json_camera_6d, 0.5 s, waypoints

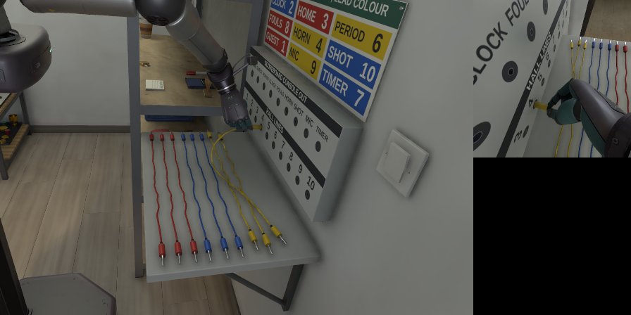R 42 -104 1080, 36 46 81, 17 82 -54, 0, tips 11 40 124, 16 55 126, 6 45 63, -10 41 57, -22 41 51. Base. Camera 607, 13 -85 -51
{"arm": {"position": [0.042, -0.104, 1.080], "rotation": [0.918, -0.333, -0.217, 0.170, 0.822, -0.543], "gripper": 0.000, "thumb": [0.011, 0.040, 0.124], "index": [0.016, 0.055, 0.126], "middle": [0.006, 0.045, 0.063], "ring": [-0.010, 0.041, 0.057], "little": [-0.022, 0.041, 0.051]}, "base": [0.000, 0.000, 0.000]}

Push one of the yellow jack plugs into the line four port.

{"arm": {"position": [0.008, -0.108, 1.047], "rotation": [0.916, -0.360, -0.178, 0.207, 0.803, -0.559], "gripper": 0.014, "thumb": [0.015, 0.027, 0.124], "index": [0.015, 0.068, 0.125], "middle": [0.006, 0.044, 0.070], "ring": [-0.010, 0.041, 0.064], "little": [-0.021, 0.040, 0.059]}, "base": [0.001, 0.000, 0.000]}
